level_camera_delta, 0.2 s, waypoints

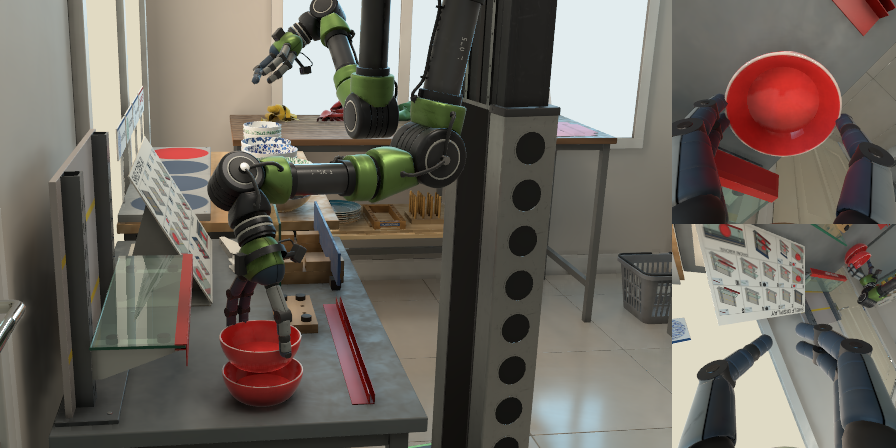R -165 226 2026, -44 53 -72, 69 -31 -65, 25, tips 0 -22 145, 12 21 146, -12 20 146. L -105 527 1226, 0 100 0, 61 0 -79, 119, tips 0 68 146, 12 -68 147, -12 -68 147. Base. Camera 591, 1 28 96, 100 -2 0

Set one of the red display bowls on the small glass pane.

R500500500500500500501t500500500i500500500m500500500 L478454518499507500485t500478504i500517503m500518503 B500500500
